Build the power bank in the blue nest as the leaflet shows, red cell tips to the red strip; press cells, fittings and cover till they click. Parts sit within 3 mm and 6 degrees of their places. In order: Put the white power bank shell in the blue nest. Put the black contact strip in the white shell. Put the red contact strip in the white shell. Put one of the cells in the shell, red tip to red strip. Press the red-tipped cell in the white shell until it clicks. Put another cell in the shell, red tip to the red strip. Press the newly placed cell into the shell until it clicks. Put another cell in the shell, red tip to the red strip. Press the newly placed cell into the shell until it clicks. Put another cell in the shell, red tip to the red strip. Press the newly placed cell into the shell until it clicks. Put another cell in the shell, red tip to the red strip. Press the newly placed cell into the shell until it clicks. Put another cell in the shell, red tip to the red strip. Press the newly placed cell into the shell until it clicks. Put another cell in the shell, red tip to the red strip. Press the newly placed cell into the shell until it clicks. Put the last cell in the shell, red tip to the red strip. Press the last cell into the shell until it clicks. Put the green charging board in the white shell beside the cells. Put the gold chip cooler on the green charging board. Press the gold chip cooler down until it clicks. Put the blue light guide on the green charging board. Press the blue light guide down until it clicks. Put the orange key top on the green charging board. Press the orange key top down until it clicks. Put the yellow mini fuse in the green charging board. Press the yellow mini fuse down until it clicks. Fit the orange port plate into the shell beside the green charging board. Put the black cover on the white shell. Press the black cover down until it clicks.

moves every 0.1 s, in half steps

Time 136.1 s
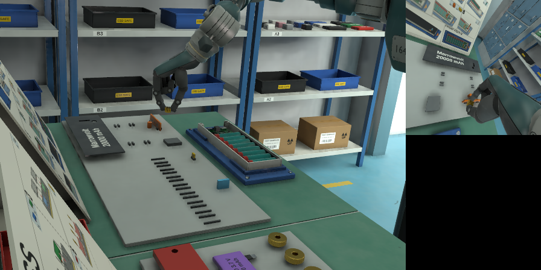C520 R487584528498600499401498512003t515533624i516557625m507544564r490541557l478541552e538514603

R614500469500446500500e527504542
R612500471500446500500e524502535
R606502472500448498500r500502499e520504527
R585512477500460498500e513506519
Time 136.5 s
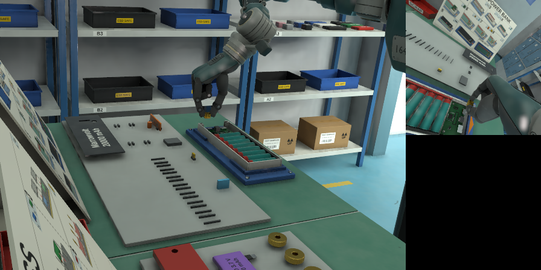C520 R513584521498600499405498470003t515533624i516557625m507545563r490542556l478542551e543515610

R557524485500474498500
R528526492500486500500
R510518497
R504508500
